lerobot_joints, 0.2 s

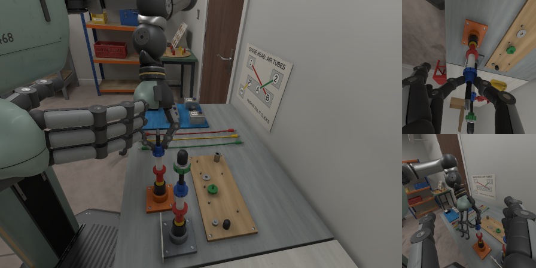R joints -17 40 40 138 -67 36 157, 368 -190 373, 30 95 -7, 94 -30 -12, 126, tips 0 -75 145, 23 74 147, 0 74 147, -23 74 147. L joints 96 26 -97 126 -60 -12 35, 417 -52 209, 17 -42 -89, 89 46 -5, 12, tips 0 16 144, 23 -78 145, 0 -13 146, -23 -80 144. Torso joints 776. Base. Camera 531 -424 503, -3 83 -56, 99 9 9
{"right_j1.pos": -17.0, "right_j2.pos": 40.0, "right_j3.pos": 40.4, "right_j4.pos": 138.4, "right_j5.pos": -66.9, "right_j6.pos": 36.1, "right_j7.pos": 157.3, "right_grip.pos": 100, "right_thumb_x.pos": 0.0, "right_thumb_y.pos": -75.3, "right_thumb_z.pos": 145.1, "right_index_x.pos": 23.0, "right_index_y.pos": 73.6, "right_index_z.pos": 146.7, "right_middle_x.pos": 0.0, "right_middle_y.pos": 73.6, "right_middle_z.pos": 146.7, "right_ring_x.pos": -23.0, "right_ring_y.pos": 73.6, "right_ring_z.pos": 146.7, "left_j1.pos": 95.6, "left_j2.pos": 25.9, "left_j3.pos": -96.7, "left_j4.pos": 126.0, "left_j5.pos": -60.1, "left_j6.pos": -12.3, "left_j7.pos": 35.5, "left_grip.pos": 9, "left_thumb_x.pos": 0.0, "left_thumb_y.pos": 16.4, "left_thumb_z.pos": 144.3, "left_index_x.pos": 23.0, "left_index_y.pos": -78.1, "left_index_z.pos": 145.2, "left_middle_x.pos": 0.0, "left_middle_y.pos": -13.2, "left_middle_z.pos": 146.2, "left_ring_x.pos": -23.0, "left_ring_y.pos": -80.3, "left_ring_z.pos": 144.3, "t1.pos": 775.8, "forward.pos": 0.0, "left.pos": 0.0, "turn_left.pos": 0.0}

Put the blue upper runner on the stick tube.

{"right_j1.pos": -17.0, "right_j2.pos": 40.0, "right_j3.pos": 40.3, "right_j4.pos": 138.4, "right_j5.pos": -66.9, "right_j6.pos": 36.1, "right_j7.pos": 157.3, "right_grip.pos": 100, "right_thumb_x.pos": 0.0, "right_thumb_y.pos": -75.3, "right_thumb_z.pos": 145.1, "right_index_x.pos": 23.0, "right_index_y.pos": 73.6, "right_index_z.pos": 146.8, "right_middle_x.pos": 0.0, "right_middle_y.pos": 73.6, "right_middle_z.pos": 146.8, "right_ring_x.pos": -23.0, "right_ring_y.pos": 73.6, "right_ring_z.pos": 146.8, "left_j1.pos": 95.3, "left_j2.pos": 25.9, "left_j3.pos": -96.9, "left_j4.pos": 125.8, "left_j5.pos": -59.9, "left_j6.pos": -12.6, "left_j7.pos": 35.2, "left_grip.pos": 10, "left_thumb_x.pos": 0.0, "left_thumb_y.pos": 17.4, "left_thumb_z.pos": 144.3, "left_index_x.pos": 23.0, "left_index_y.pos": -78.5, "left_index_z.pos": 144.7, "left_middle_x.pos": 0.0, "left_middle_y.pos": -14.2, "left_middle_z.pos": 146.2, "left_ring_x.pos": -23.0, "left_ring_y.pos": -80.4, "left_ring_z.pos": 144.4, "t1.pos": 775.5, "forward.pos": 0.0, "left.pos": 0.0, "turn_left.pos": 0.0}
